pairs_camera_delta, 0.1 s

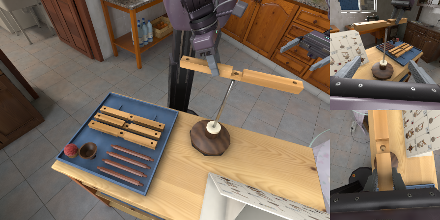R 155 -126 503, 41 69 60, -35 72 -60, 30. L 469 -185 588, -88 48 -7, -43 -70 57, 110. Base. Camera 690, 1 -64 -77

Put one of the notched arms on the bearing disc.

R: position x=+2 y=+2 z=+7 rotation rx=+0.0 ry=+0.3 rz=-0.3 grip=-30 | L: position x=-1 y=+0 z=+0 rotation rx=+0.0 ry=+0.1 rz=+0.0 | base forward=+0 left=+0 turn_left=+0.0
